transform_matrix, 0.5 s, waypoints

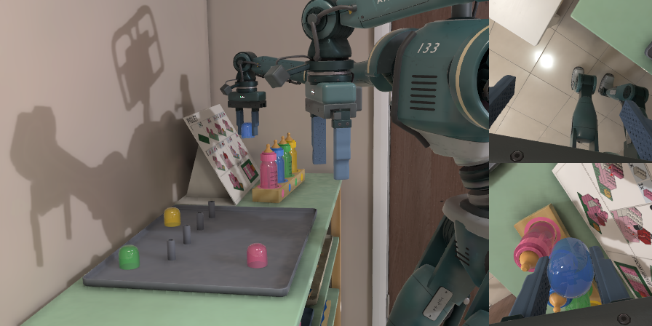R 352 -707 211, 0 0 -100, 75 -66 0, 40. L 367 273 292, 0 0 -100, 0 -100 0, 110. Base. Camera 611 1158 468, -13 -97 -19, -99 14 -3
right matrix: 0.661 0.750 0.000 0.352 0.750 -0.661 0.002 -0.707 0.001 -0.001 -1.000 0.211; gripper: 0.040
left matrix: 1.000 0.001 0.001 0.367 0.001 -1.000 0.000 0.273 0.001 0.000 -1.000 0.292; gripper: 0.110
base: 0.000 0.000 0.000

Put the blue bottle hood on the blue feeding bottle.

right matrix: 0.662 0.750 0.000 0.352 0.750 -0.662 0.002 -0.707 0.001 -0.001 -1.000 0.211; gripper: 0.037
base: -0.001 -0.001 -0.089
